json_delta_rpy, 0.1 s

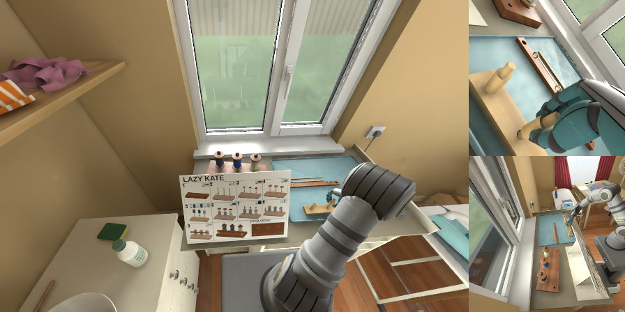R 354 -311 73, 0 0 -100, 96 26 0, 13, tips 13 27 104, 18 53 106, 4 52 105. Base. Camera 21 153 717, 72 -5 -69, -6 -100 0

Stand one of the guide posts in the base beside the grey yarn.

{"arm": {"position": {"x": 0.3, "y": -0.1, "z": 18.7}, "grip": 0.00, "index": {"index_x": -0.3, "index_y": -1.0, "index_z": -0.7}}}
